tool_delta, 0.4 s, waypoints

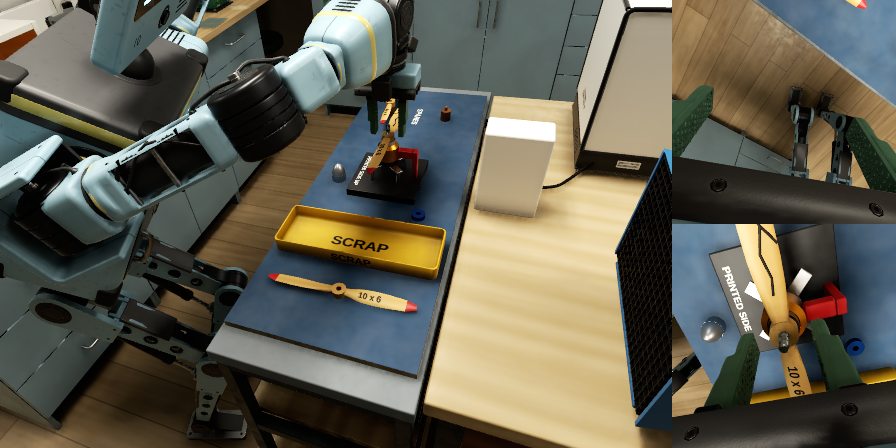R 62 440 756, 1 100 0, 94 -1 -35, 44. L -41 304 1051, 0 100 0, 2 0 -100, 110. Base. Camera 577, -6 67 74, 100 9 0

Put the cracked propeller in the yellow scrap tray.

R500501509 L500500500
